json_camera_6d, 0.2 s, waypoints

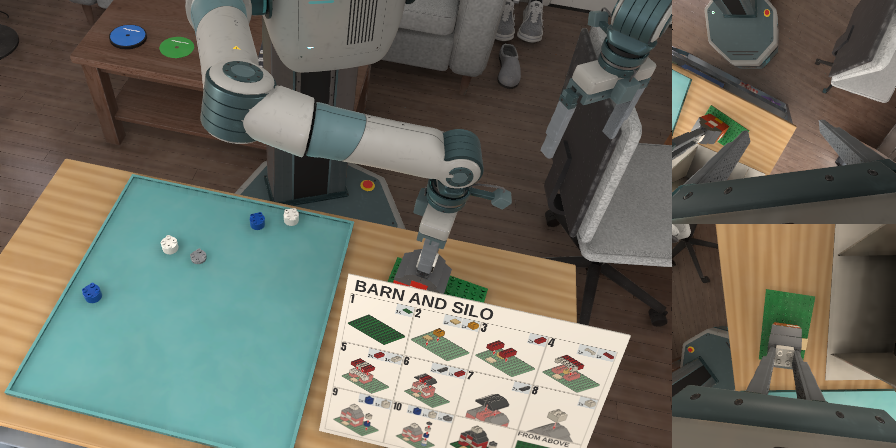R 169 61 1157, -6 62 78, -37 72 -59, 31. L 439 -152 1135, -6 61 79, 91 -29 29, 128. Base. Camera 1064, 6 -61 -79
{"right": {"position": [0.169, 0.061, 1.157], "rotation": [0.927, 0.325, -0.189, -0.372, 0.717, -0.590], "gripper": 0.031}, "left": {"position": [0.439, -0.152, 1.135], "rotation": [-0.401, -0.736, 0.545, 0.914, -0.286, 0.287], "gripper": 0.128}, "base": [0.000, 0.000, 0.000]}

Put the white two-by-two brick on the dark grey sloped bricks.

{"right": {"position": [0.169, 0.068, 1.165], "rotation": [0.930, 0.320, -0.181, -0.363, 0.720, -0.592], "gripper": 0.001}, "left": {"position": [0.438, -0.151, 1.135], "rotation": [-0.401, -0.736, 0.545, 0.914, -0.286, 0.286], "gripper": 0.128}, "base": [0.000, 0.000, 0.001]}
